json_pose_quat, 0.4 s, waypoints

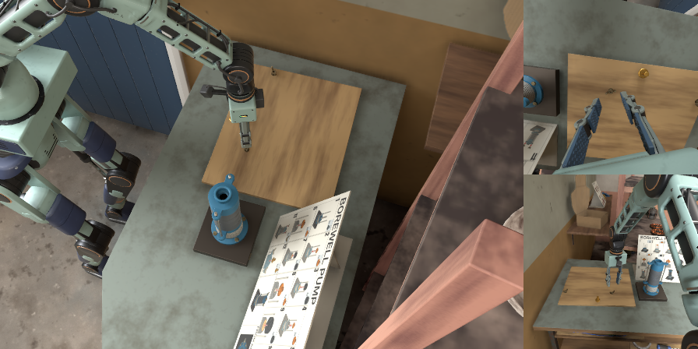R 561 122 903, 0 1 -100, -35 94 1, 45. Base. Camera 799 -537 2054, -13 43 -89, 97 25 -2
{"arm": {"position": [0.561, 0.122, 0.903], "rotation": [0.001, -0.177, 0.984, 0.004], "gripper": 0.045}, "base": [0.000, 0.000, 0.000]}

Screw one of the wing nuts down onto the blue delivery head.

{"arm": {"position": [0.560, 0.122, 0.847], "rotation": [0.003, -0.179, 0.984, 0.002]}}
